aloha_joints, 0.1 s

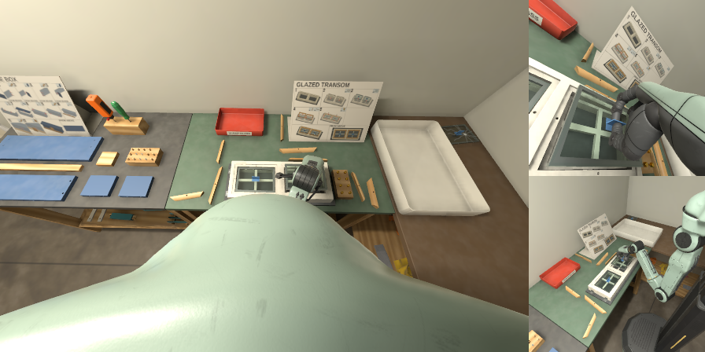R joints 26 -6 134 -4 -85 -8, 468 -193 93, 3 -17 -98, 93 -36 9, 0, tips 22 46 129, 31 60 131, 8 54 76, -13 52 67. Torso joints 667. Base. Head 0 62. Camera 95 0 788, 47 0 -88, 0 -100 0
[0.452, -0.104, 2.332, -0.068, -1.481, -0.146, 0.00, 0.022, 0.046, 0.129, 0.031, 0.060, 0.131, 0.008, 0.054, 0.076, -0.013, 0.052, 0.067, 0.667, 0.000, 0.000, 0.000, 0.001, 1.081]

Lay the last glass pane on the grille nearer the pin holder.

[0.434, -0.115, 2.315, -0.098, -1.462, -0.144, 0.00, 0.026, 0.056, 0.124, 0.027, 0.052, 0.124, 0.008, 0.054, 0.076, -0.013, 0.052, 0.067, 0.667, 0.000, 0.000, 0.000, 0.000, 1.081]
